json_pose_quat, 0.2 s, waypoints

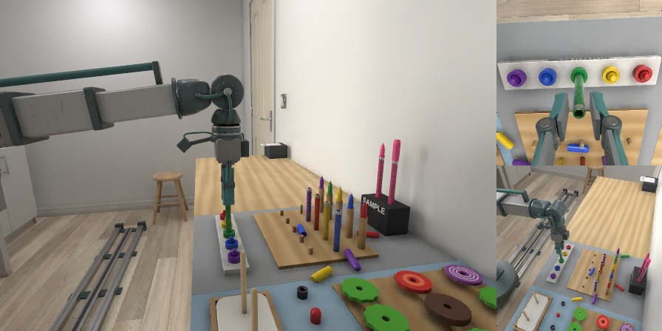R 743 4 934, -2 0 -100, -2 100 0, 24. Base. Camera 701 -599 1141, 15 96 -22, 99 -15 -2
{"arm": {"position": [0.743, 0.004, 0.934], "rotation": [0.010, 0.011, -1.000, 0.000], "gripper": 0.024}, "base": [0.000, 0.000, 0.000]}

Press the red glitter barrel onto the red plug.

{"arm": {"position": [0.764, 0.004, 0.977]}}
